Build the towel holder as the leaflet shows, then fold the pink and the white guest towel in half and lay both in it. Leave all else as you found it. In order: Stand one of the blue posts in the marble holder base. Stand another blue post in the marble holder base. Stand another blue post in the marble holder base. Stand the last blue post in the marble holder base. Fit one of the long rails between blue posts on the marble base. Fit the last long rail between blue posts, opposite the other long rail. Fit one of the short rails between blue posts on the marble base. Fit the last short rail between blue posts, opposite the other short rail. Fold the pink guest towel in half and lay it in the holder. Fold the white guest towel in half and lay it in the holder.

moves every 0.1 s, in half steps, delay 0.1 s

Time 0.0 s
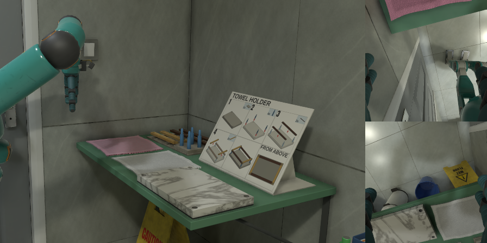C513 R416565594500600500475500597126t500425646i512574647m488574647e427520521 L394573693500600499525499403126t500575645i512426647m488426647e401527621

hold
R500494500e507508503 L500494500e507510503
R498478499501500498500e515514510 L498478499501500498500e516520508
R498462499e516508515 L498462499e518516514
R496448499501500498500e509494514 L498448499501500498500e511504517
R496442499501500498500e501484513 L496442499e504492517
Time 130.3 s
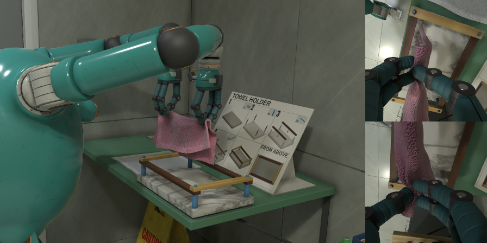C513 R520569561500600500572500569000t500476644i512492643m488493643e496516490 L492568590500600500572500570000t500492641i512479646m488479646e445525646

B498500489
hold
hold
hold
hold
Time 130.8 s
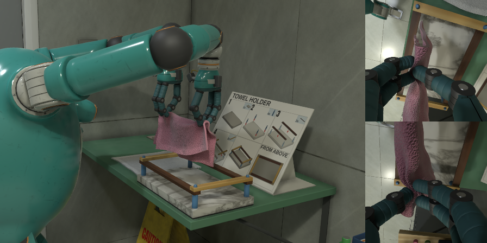C513 R520569559500600500573500568000t500476644i512492643m488493643e495516488 L492568588500600500573500568000t500492641i512479646m488479646e446525645

hold
hold
hold
hold
hold
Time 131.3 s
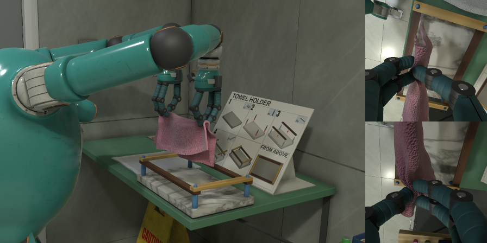C513 R520569559500600500573500568000t500476644i512492643m488493643e495516488 L492568588500600500573500568000t500492641i512479646m488479646e446525645

hold
hold
R475506484500508500500 L482506491500508500500
R447512468500516500500 L464512482500516500500
R425516457500522500500 L450514475500522500500
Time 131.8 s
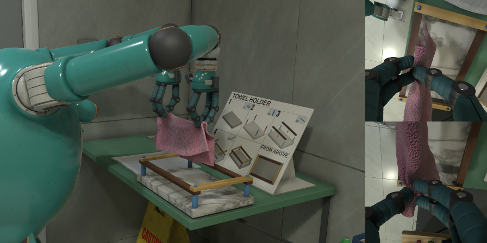C513 R514571555500600500577500564000t500476644i512492643m488493643e493515483 L488569586500600500577500564000t500492641i512479646m488479646e446526646

R419516453500524500500 L446514473500524500500
R429516459499522502500 L453514477500520500500
R448512469499516502500 L466512483499516502500
R472506484501508503500 L482508491
hold
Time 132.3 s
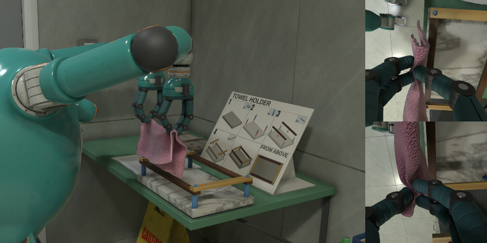C513 R498574546500600500586500551000t500476644i512492643m488493643e487515472 L478572581500600499586500551000t500492641i512479646m488479646e446528648

hold
L500500500
hold
R500500500
hold
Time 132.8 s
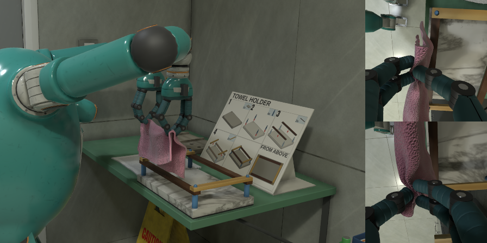C513 R498574546500600500586500551000t500476644i512492643m488493643e487515472 L478572580500600499586500551000t500492641i512479646m488479646e446528648

hold
hold
hold
hold
hold
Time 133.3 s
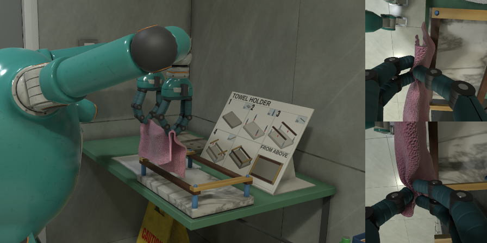C513 R498574546500600500586500551000t500476644i512492643m488493643e487515472 L478572580500600499586500551000t500492641i512479646m488479646e446528648

hold
hold
hold
hold
hold
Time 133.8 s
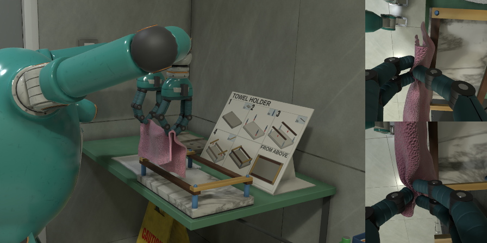C513 R498574546500600500586500551000t500476644i512492643m488493643e487515472 L478572580500600499586500551000t500492641i512479646m488479646e446528648

hold
hold
hold
hold
hold
